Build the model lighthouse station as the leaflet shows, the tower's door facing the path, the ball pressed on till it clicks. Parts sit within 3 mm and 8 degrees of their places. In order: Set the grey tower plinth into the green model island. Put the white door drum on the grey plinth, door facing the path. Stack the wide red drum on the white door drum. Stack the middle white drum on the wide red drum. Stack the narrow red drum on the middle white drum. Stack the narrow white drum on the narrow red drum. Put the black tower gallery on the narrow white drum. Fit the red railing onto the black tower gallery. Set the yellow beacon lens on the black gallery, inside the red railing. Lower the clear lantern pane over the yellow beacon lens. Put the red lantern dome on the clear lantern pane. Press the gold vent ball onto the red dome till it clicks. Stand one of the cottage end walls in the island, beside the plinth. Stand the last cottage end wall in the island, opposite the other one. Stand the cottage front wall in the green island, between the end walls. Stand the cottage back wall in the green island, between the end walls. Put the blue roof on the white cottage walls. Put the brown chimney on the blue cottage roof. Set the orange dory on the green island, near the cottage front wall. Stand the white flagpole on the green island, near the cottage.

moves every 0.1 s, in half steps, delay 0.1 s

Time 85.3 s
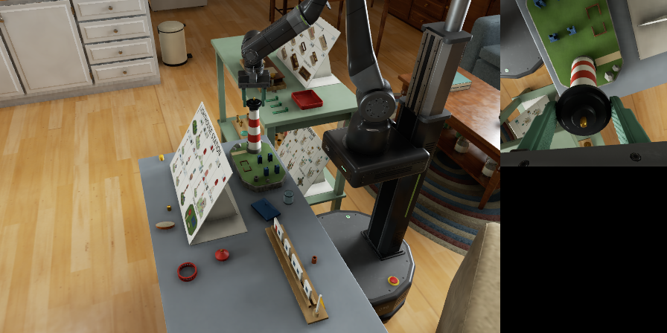C539 R502687570500600500400500495057e564563546

R502506501
hold
hold
R503500499500500500517
hold
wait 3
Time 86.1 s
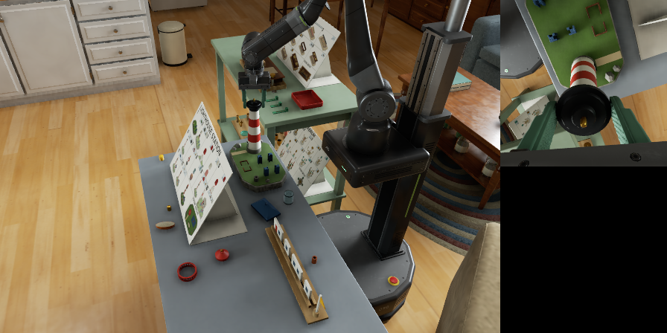C539 R502688570500600500400500495067e563564546

hold
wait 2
R501480498
R501456498
R500428496
R498412490
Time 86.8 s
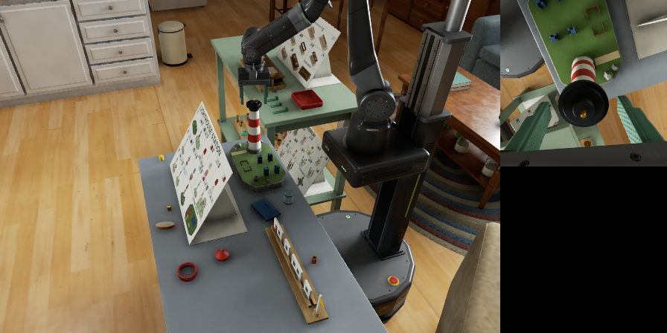C539 R502682570500600500400500495074e566563546

R489410478
R479420463
R466438445
R457456430
R450476417
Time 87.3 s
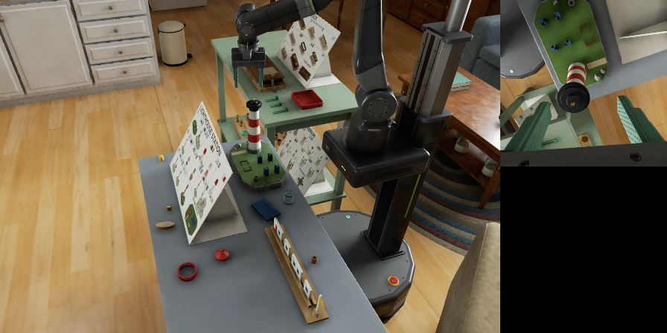C539 R496661560500600500400500495074e576559543

R447492409500502500500
R446504406
R446512406
R448516405
R451518404
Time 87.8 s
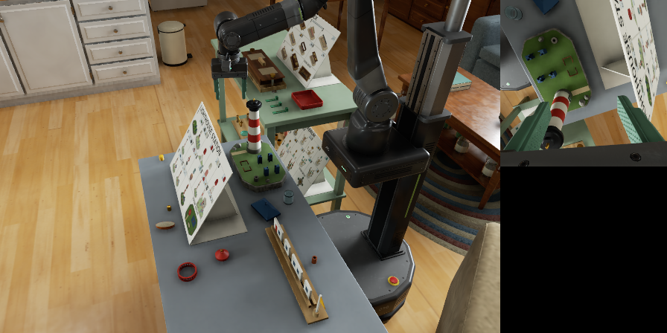C539 R481661536500600501400500496074e566562535

R453520405
R455522405
R457524404
R460526403
R463528402
